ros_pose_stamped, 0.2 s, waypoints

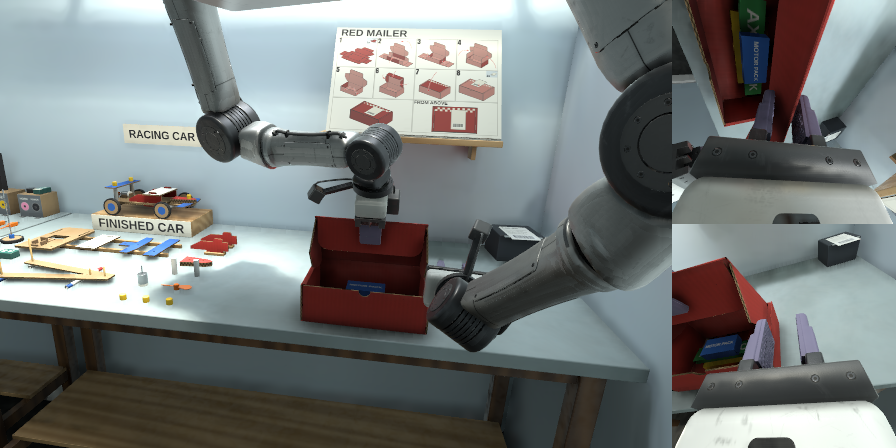R 227 -205 123, 94 34 -9, 34 -94 -3, 30. L 238 -42 165, 37 15 -91, 85 34 40, 24. Base. Camera -441 -357 395, 83 48 -28, 51 -86 4
right_pose: {position: {x: 0.2267, y: -0.2046, z: 0.1226}, orientation: {x: -0.728, y: -0.117, z: -0.663, w: 0.126}}
right_gripper: {position: 0.0300}
left_pose: {position: {x: 0.2375, y: -0.0425, z: 0.1650}, orientation: {x: 0.548, y: 0.811, z: 0.172, w: 0.115}}
left_gripper: {position: 0.0240}
base: {forward: 0.0000, left: 0.0000, turn_left: 0.000}

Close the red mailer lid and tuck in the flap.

right_pose: {position: {x: 0.2414, y: -0.2471, z: 0.1276}, orientation: {x: -0.728, y: -0.117, z: -0.664, w: 0.126}}
left_pose: {position: {x: 0.2253, y: -0.0459, z: 0.1491}, orientation: {x: 0.536, y: 0.795, z: 0.234, w: 0.159}}
left_gripper: {position: 0.0231}
